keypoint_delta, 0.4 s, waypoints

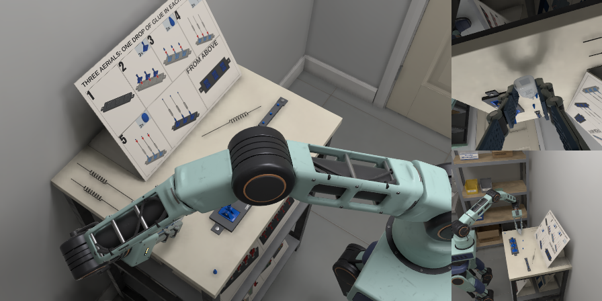R -133 1033 493, 39 73 56, -82 1 57, 31. Base. Camera 1084, 0 83 55, 100 0 0

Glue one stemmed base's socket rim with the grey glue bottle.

R589427590453552425456558413 B500500500
